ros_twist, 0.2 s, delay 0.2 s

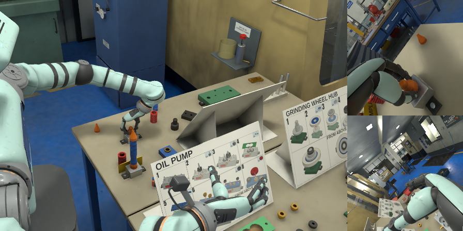R 455 -358 1327, 58 81 -7, 81 -59 -7, 81, tips 13 -10 103, 18 89 104, 3 90 105. L 446 342 909, 0 -1 -100, 100 0 0, 20, tips 13 -22 104, 20 -55 105, 5 -55 105. Base. Camera 148 -716 1788, 34 74 -59, 92 -38 6

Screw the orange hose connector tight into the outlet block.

right_twist: {linear: {x: -0.002, y: 0.000, z: 0.001}, angular: {x: 0.00, y: 0.00, z: 0.00}}
right_gripper: {position: 0.081}
right_thumb: {thumb_x: 0.000, thumb_y: 0.000, thumb_z: 0.000}
right_index: {index_x: 0.000, index_y: 0.000, index_z: 0.000}
right_middle: {middle_x: 0.000, middle_y: 0.000, middle_z: 0.000}
left_twist: {linear: {x: -0.005, y: 0.001, z: 0.000}, angular: {x: -0.01, y: -0.01, z: -2.00}}
left_gripper: {position: 0.005}
left_thumb: {thumb_x: 0.000, thumb_y: 0.000, thumb_z: 0.000}
left_index: {index_x: 0.000, index_y: 0.000, index_z: 0.000}
left_middle: {middle_x: 0.000, middle_y: 0.000, middle_z: 0.000}
cmd_vel: {linear: {x: 0.000, y: 0.000}, angular: {z: 0.00}}
